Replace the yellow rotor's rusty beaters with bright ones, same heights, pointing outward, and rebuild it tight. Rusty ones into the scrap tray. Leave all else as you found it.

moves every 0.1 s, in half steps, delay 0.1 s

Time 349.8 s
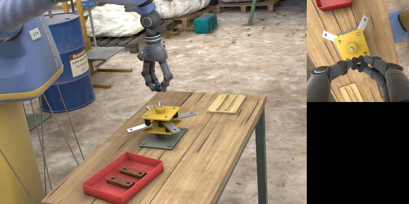C522 R486651659500600500434500575025t500476675i515524677m485524677e426531576

R497532489e501522493
R501516504
hold
hold
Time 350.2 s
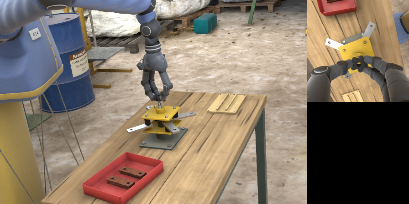C522 R486657652500600500434500575025t500476675i515524677m485524677e423534572

hold
hold
hold
R499498504
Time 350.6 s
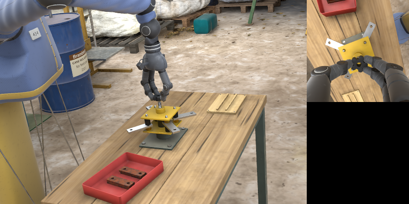C522 R486656652500600500434500576025t500476675i515524677m485524677e423534572

hold
hold
hold
R499500501
R500504500501498501500
